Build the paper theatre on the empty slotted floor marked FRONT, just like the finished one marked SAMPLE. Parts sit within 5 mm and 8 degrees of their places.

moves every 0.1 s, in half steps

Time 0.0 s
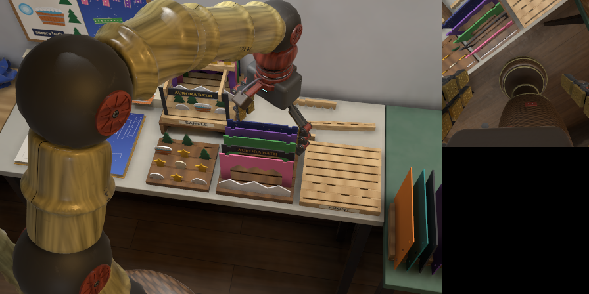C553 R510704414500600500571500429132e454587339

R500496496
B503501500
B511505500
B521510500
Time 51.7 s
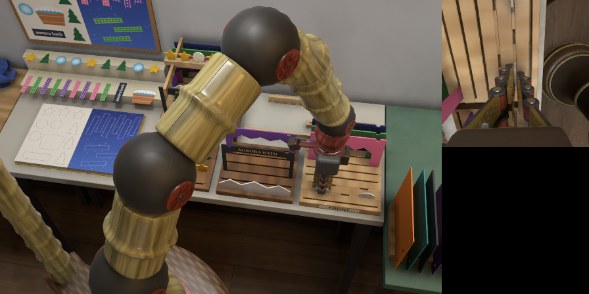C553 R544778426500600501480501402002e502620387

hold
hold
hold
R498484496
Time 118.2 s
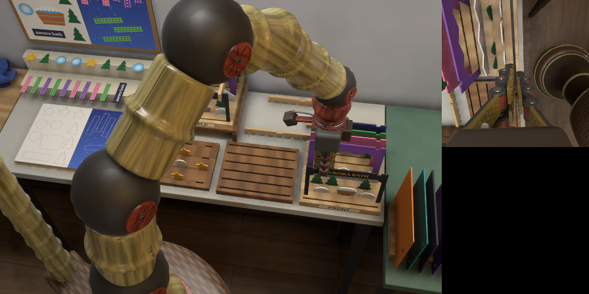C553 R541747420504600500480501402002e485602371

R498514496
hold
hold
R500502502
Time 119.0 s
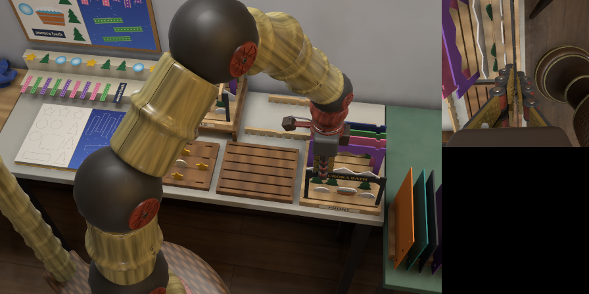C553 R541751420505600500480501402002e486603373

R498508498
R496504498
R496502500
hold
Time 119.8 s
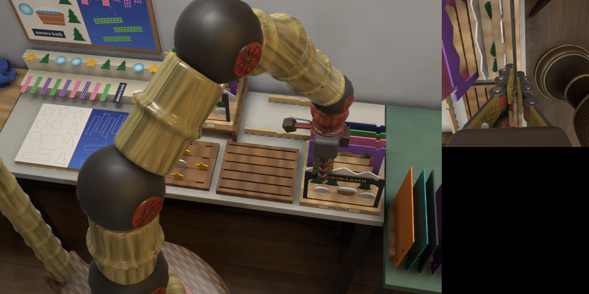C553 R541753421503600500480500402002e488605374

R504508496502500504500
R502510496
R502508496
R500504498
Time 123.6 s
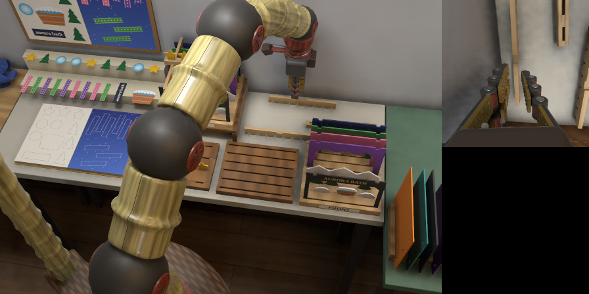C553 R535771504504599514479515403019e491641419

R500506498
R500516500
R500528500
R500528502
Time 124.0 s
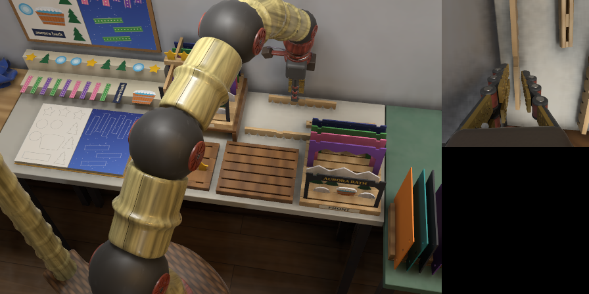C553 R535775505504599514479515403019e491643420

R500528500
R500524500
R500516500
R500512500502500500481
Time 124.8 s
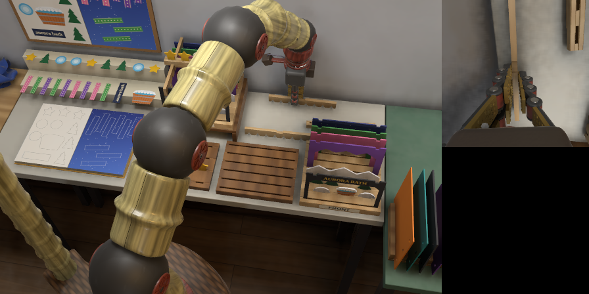C553 R535782505503599515479515403008e492648422

hold
hold
hold
R501474494
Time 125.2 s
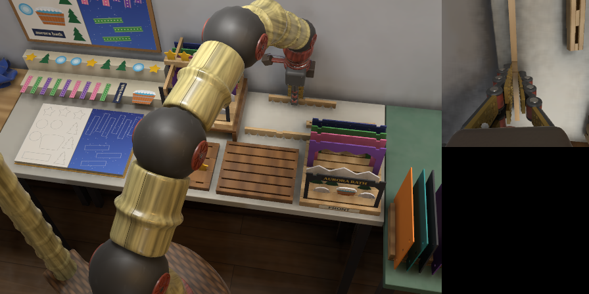C553 R535782505503599515479515403007e492648422

R499450490500496500500
R503418478500486500500
R503406460498476500500
R504406448496468500500
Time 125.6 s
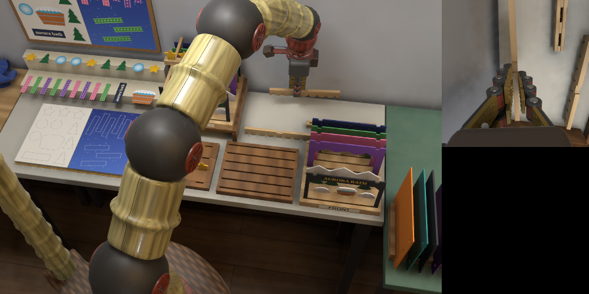C553 R535766500502599515490515402007e491638416

R503422440494462501500
R505438438494460501500
R507448436494458501500
R505454436494458499500
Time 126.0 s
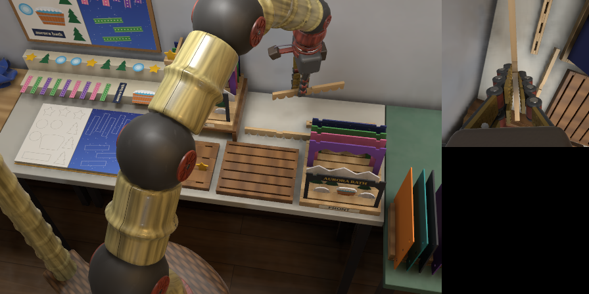C553 R536755489499599512517512402007e490626408

R505456436494460499500
R503458436494460499500
R505460436494458499500
R505466436496458500500
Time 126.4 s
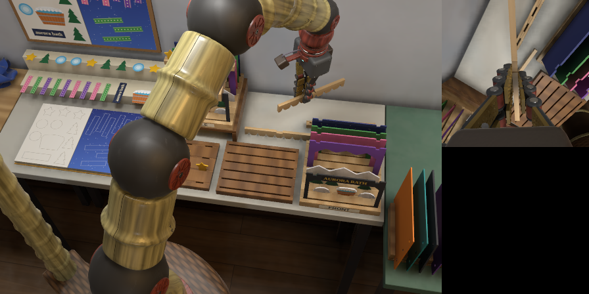C553 R537747477497600509544509411007e489619400

R507466436496460498500
R505468436496460498500
R505468438496460498500
R505472438494460497500
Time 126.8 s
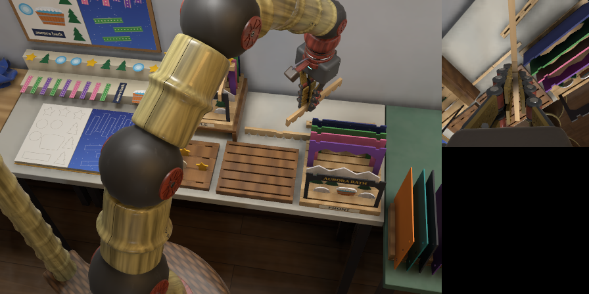C553 R538741464496600506567507426007e488612392

R505474438494460497500
R507476436496460498500
R505480436498460498500
R505482438498460498500
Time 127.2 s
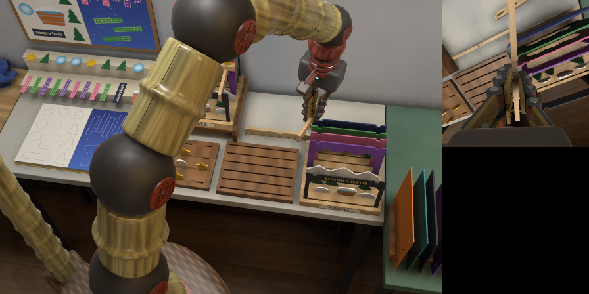C553 R539737452497600503585504447007e486607385

R505488438496460496500
R505500438496460496500
R505512440498462496500
R505528452498468498500
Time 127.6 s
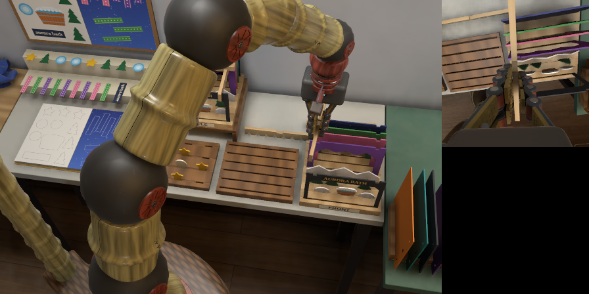C553 R540739441500600502596501472007e485604379

R504538466498478498500
R501538478498488500500
R501526490
R500510496
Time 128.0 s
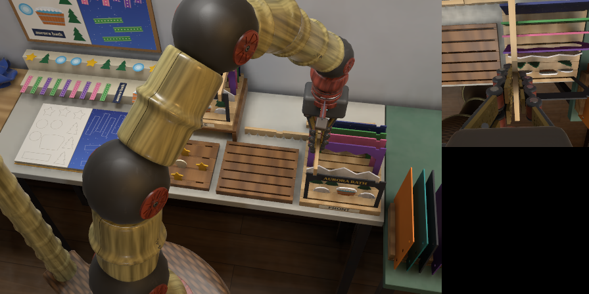C553 R540746438500600501598501480007e487606380

hold
hold
hold
hold
R500506496
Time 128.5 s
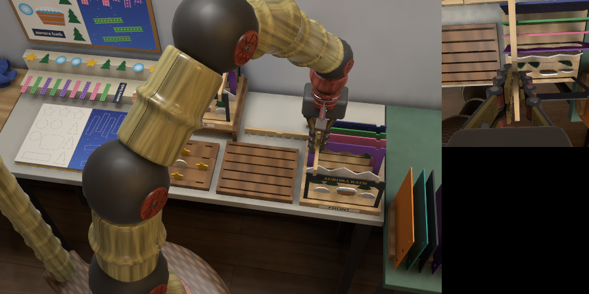C553 R540746438500600501598500480007e487606380

R500516496
R500520496
R500516496
R498512496
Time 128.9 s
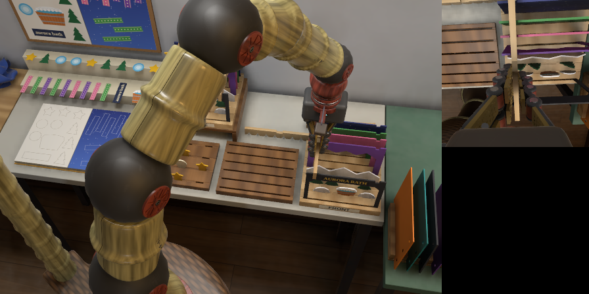C553 R540749438500600501598500480007e488608381

R498512496
R498510498
R500510498
R500506498
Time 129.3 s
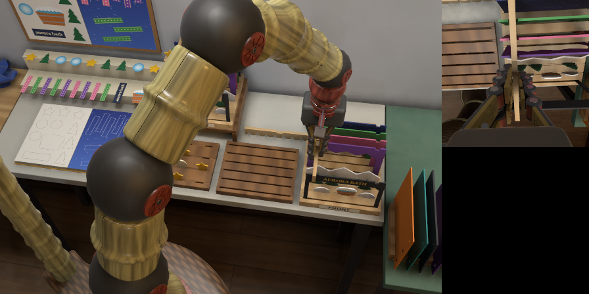C553 R540752437500600501598500479007e489609382

R500504498
hold
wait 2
R500500496500498500511
hold
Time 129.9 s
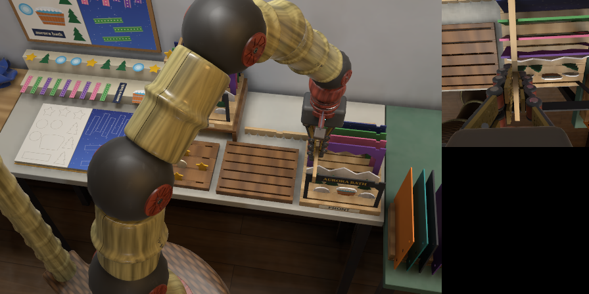C553 R540753438500600501598500480007e489609383

hold
hold
hold
hold
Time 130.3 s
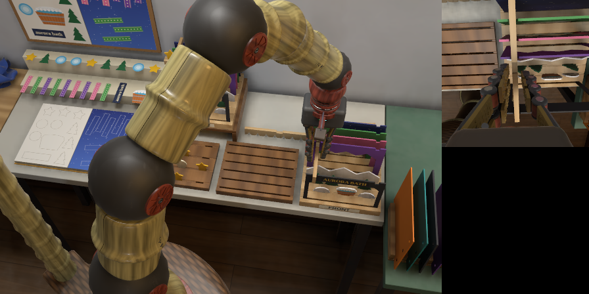C553 R540754437500600500598500480018e490610383

R498484498
R498462498
R498442502502506498500
R493430509500516500500
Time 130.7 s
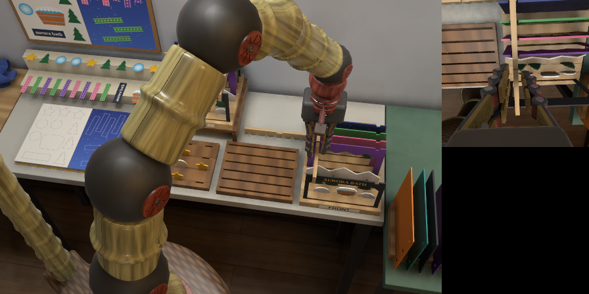C553 R540749438500600501598500480018e487607380

R486438519500526500500
R481456528500534502500
R478478532500538502500
R480492534500540500500
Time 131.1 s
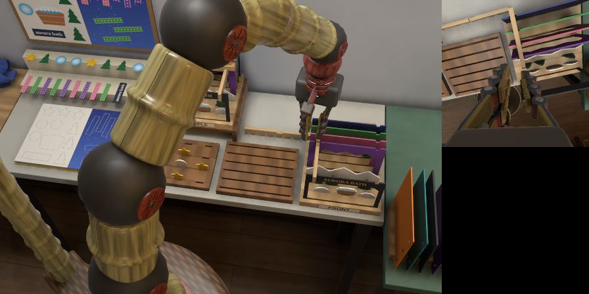C553 R536739443500600501591500459018e483604380

R478500532500540500504
R476506532500542500500
R478508532500542500500
R478512534502540500500
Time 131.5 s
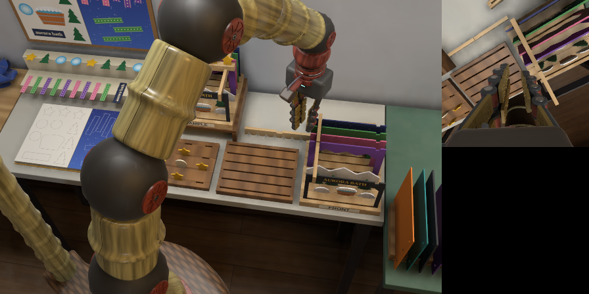C553 R532740450501600500576500435018e482605384

R478514534502540500500
R476518532502540502500
R478518532502540500500
R478518532502540500500
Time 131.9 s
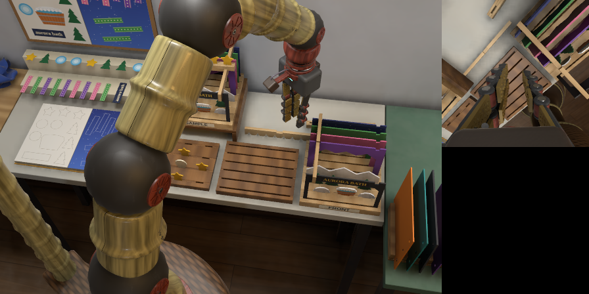C553 R528744458500600501555500416022e482608389

R478522532500540500500
R478522534502542500500
R478526534502542500500
R478528532502540500500
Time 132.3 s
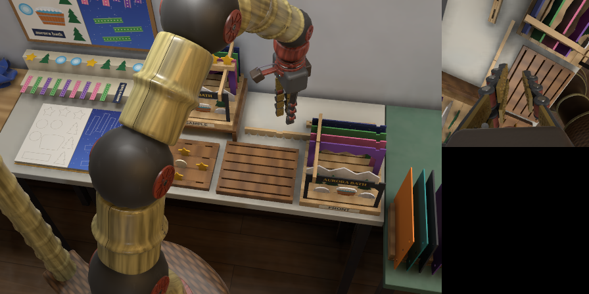C553 R524749465501600501528500404022e481612395

R478534532502540500500
R478538534502540500500
R478546532502540500500
R478556532502540500500
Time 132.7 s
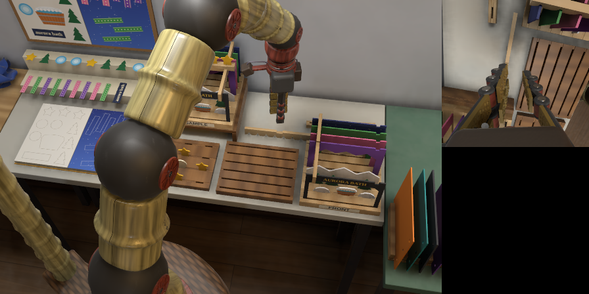C553 R519757472501600501501501400022e481618402

R481566526502536500500
R486570520502526500500
R491558511502516500500
R496540504
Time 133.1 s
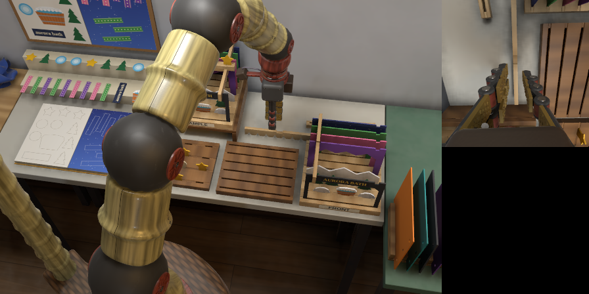C553 R516771477500600500481500402022e482627410

R498518498
R498506496
hold
hold
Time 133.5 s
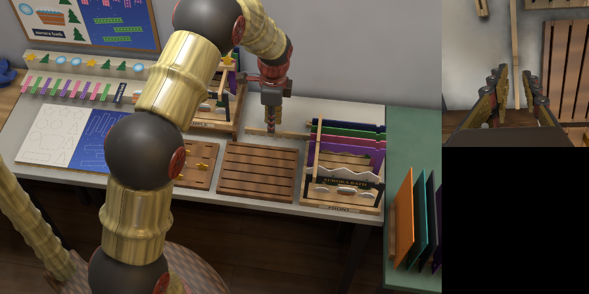C553 R516774477500600501480501402022e483629411

R500506498
R500516496
R500526496
R500526498
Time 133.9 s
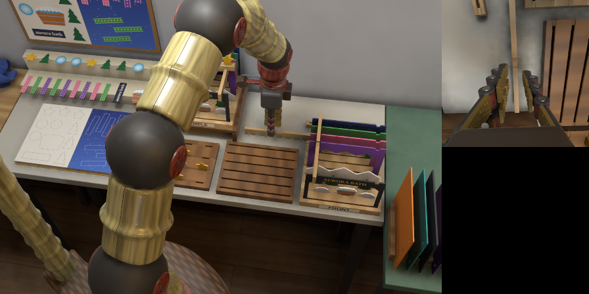C553 R516778477500600501480501402022e483631412

R500522498
R500516496500500500478
R500508498
hold
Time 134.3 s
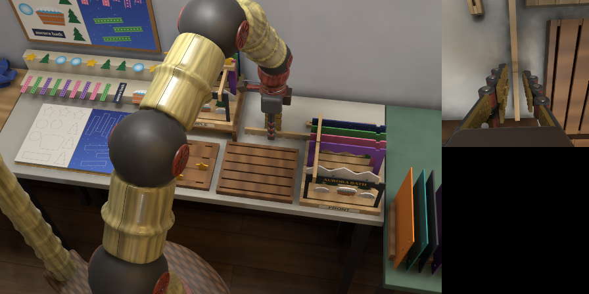C553 R516782477500600501480501402022e484634414

hold
hold
hold
hold
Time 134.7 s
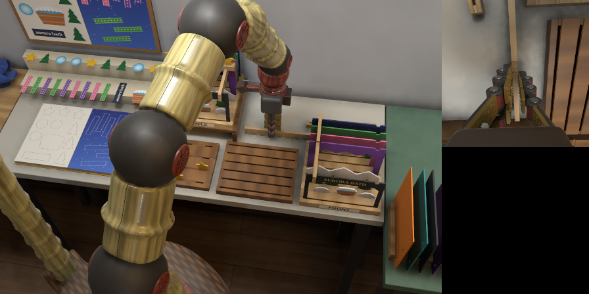C553 R516782477500600501480501402008e484634414

hold
hold
R500476496
R500450496
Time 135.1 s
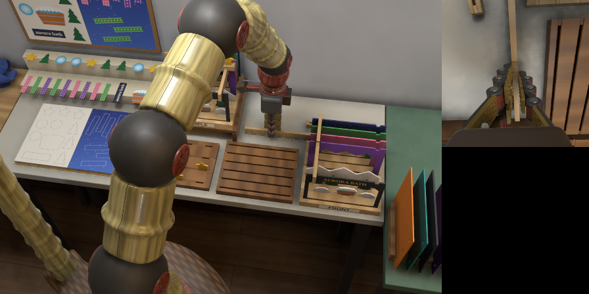C553 R516781477500600501480501402007e484633413

R505416494500498500500
R509396489500492500500
R520384482500486500500
R529386473498478500500
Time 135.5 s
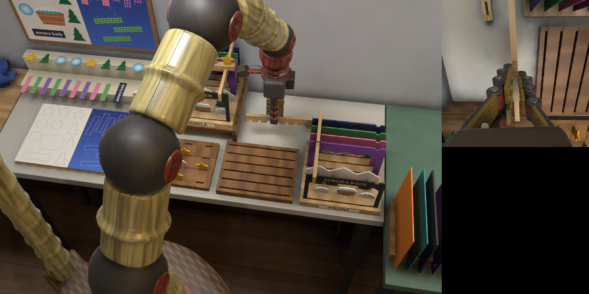C553 R517766476501600502484502401007e482622405

R540396466498470502500
R548410463498464502500
R553426460498462500500
R553440458498460500500
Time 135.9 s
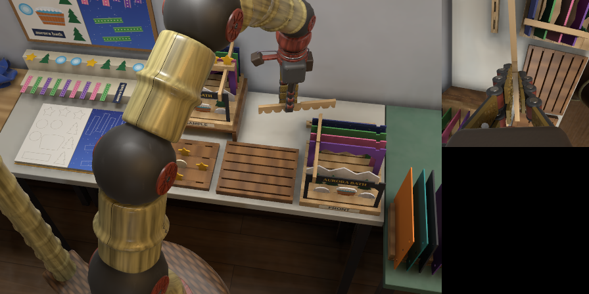C553 R527745469500600502508502400007e482612395

R552454454498460500500
R553462456500460500500
R553468456500460500500
R553474456500460500500
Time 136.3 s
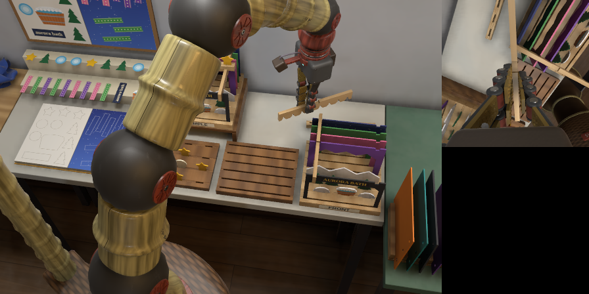C553 R537737460499600502535502406007e485609389

R553478456498460500500
R553482456498460500500
R553486458498460498500
R553490458500460498500
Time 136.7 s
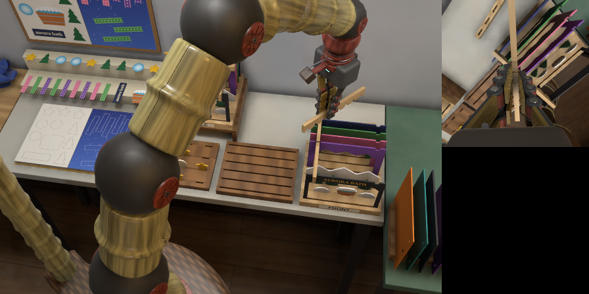C553 R548734452499600501560501420007e489608385

R551490456500460500500
R551490456500460500500
R553494456500460500500
R553498456500460500500
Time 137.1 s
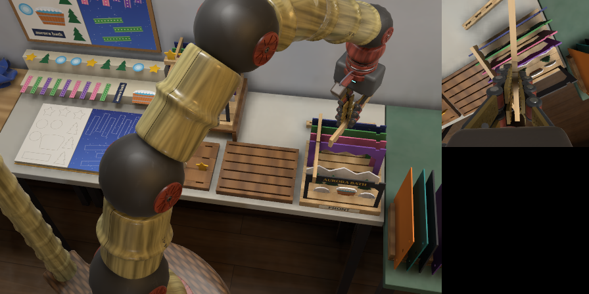C553 R558733444499600501580501439007e494608381

R553504456500460500500
R553508458498460498500
R551520458498460498500
R549528459500462498500
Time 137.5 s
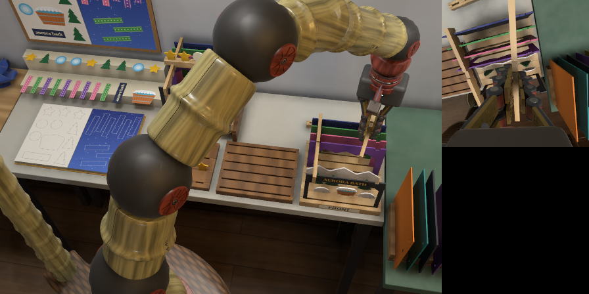C553 R569735435499600500593501464007e500611379

R538542466500470500500
R527548475500480498500
R514542485500490498500
R505528494500496498500
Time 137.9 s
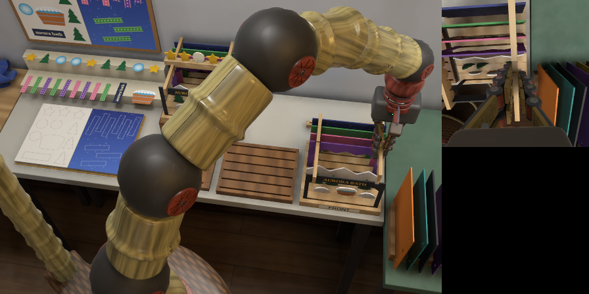C553 R575745430499600500598501479007e506615379

R498510498
hold
hold
hold
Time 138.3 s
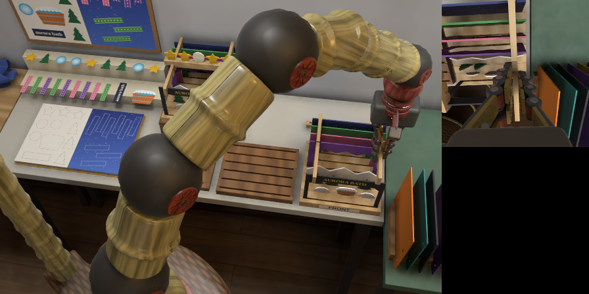C553 R575747430499600500598501480007e506616379

hold
hold
hold
R498496500
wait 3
R498504498
R498512498
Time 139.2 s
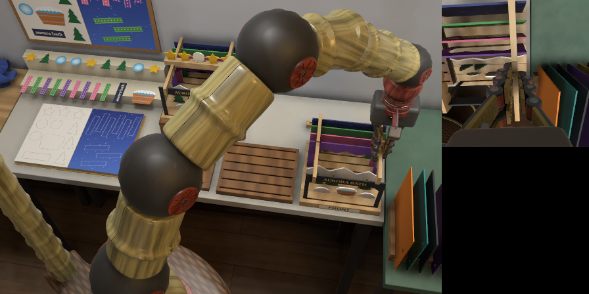C553 R575747430499600500598501479007e506616380

R498516500
R498514500
R498512498
R498512498
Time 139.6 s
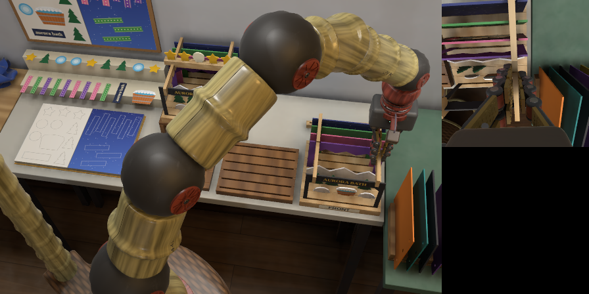C553 R575750430499600500598501479007e507618381

R498510498
R498508498
R498506498
R498504498
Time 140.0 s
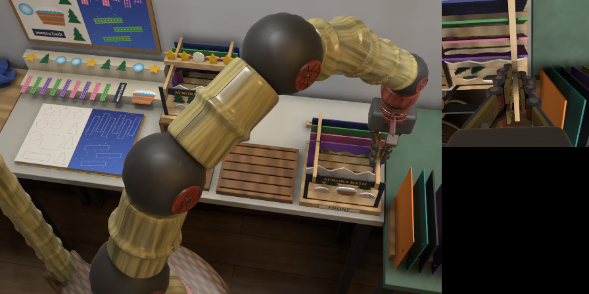C553 R575753430499600500598501479007e508619381

hold
R498498498
hold
hold
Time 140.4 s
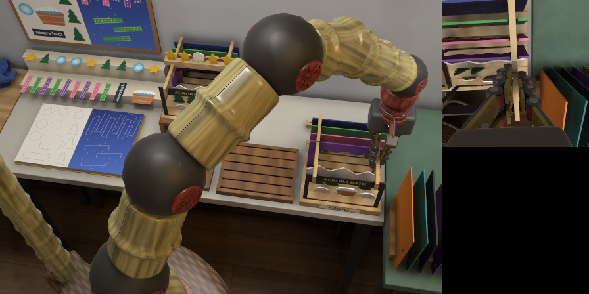C553 R575753430499600500598501479007e508619381

hold
R498498498500498500511
hold
hold
hold
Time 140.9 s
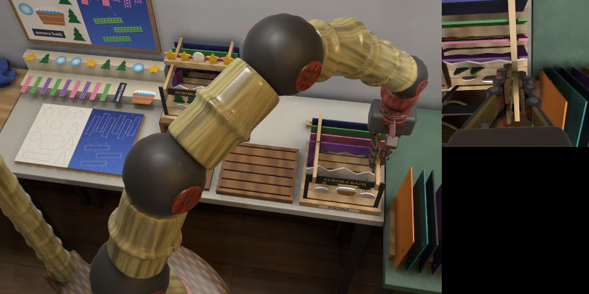C553 R575753430499600500598501480009e508619381

hold
hold
hold
hold
R500484498
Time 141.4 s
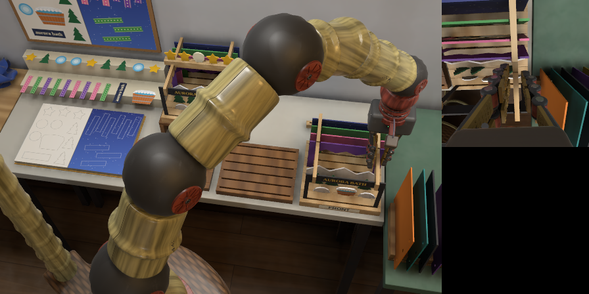C553 R575753430499600500598501480018e508619381

R500464498
R498442504500506500500
R494428513500512500500
R491432525500522500500
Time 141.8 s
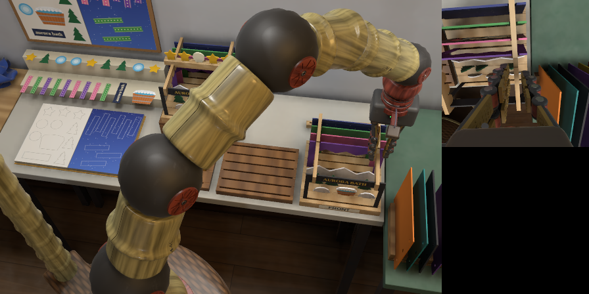C553 R575746431499600500598501478018e505615380

R492448537500532500500
R489472543500538502500
R489488547500540502500
R489496547500540500512
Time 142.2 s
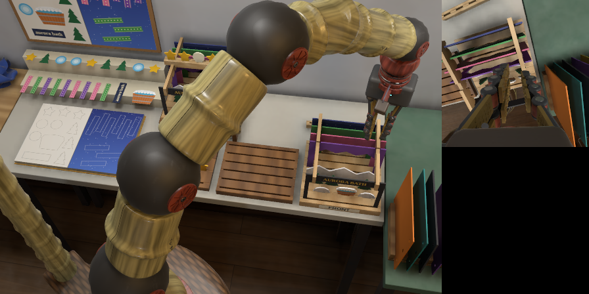C553 R573737440499600500589501454018e503614382

R487500545500540500500
R487504545502540500500
R489506545502540498500
R487512545502538498500
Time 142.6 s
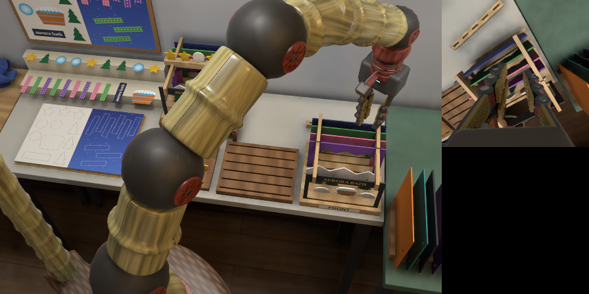C553 R571739449499600500573501431029e503617387

R489514547500538500500
R489516547502540500500
R489518545502540500500
R489518543502540498500
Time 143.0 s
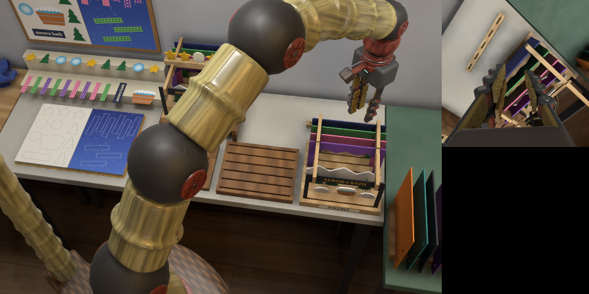C553 R569742459500600501551501414030e503622393

R489522543500540500500
R489526545500540500500
R489532545502540500500
R489538545502538498500
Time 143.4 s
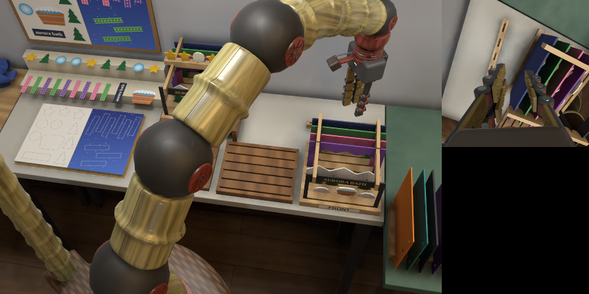C553 R567748469500600500525501403030e504628400

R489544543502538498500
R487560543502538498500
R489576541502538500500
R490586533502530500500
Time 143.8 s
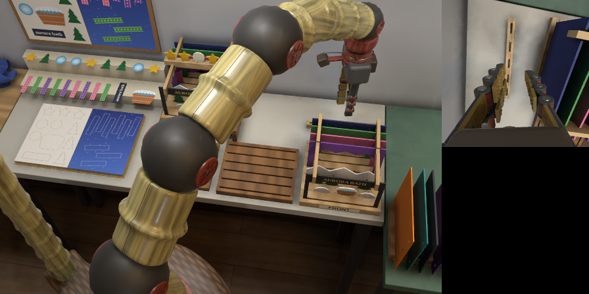C553 R565760478500600501499501400030e506638408

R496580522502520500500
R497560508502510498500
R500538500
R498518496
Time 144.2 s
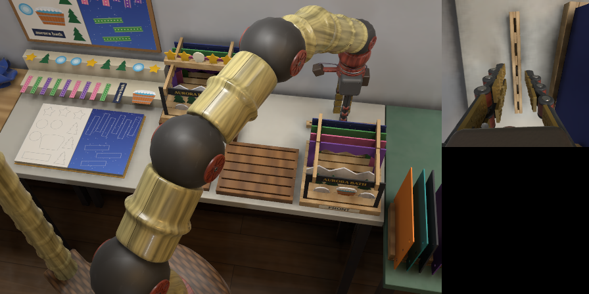C553 R564774482501600501489501401030e507647412

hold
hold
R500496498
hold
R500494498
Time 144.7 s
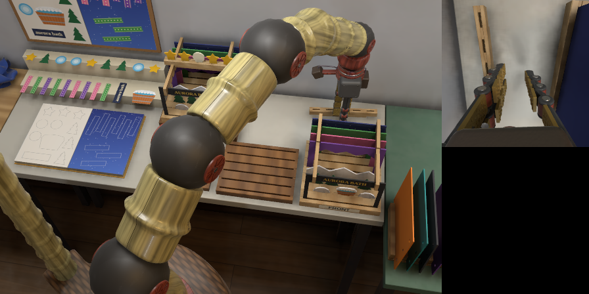C553 R564775482501600501489501401030e507647412

R502480502
R503466510
R509464531504500500500
R513478548508500499500
